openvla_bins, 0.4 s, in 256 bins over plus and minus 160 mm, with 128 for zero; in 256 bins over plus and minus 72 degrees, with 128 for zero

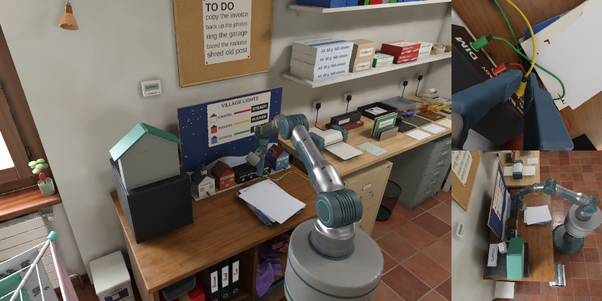R 198 134 1805, -3 94 35, -26 33 -91, 10. Base. Camera 1106, -1 -86 -50

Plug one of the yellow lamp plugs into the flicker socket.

93 146 107 118 169 160 21 128 128 128
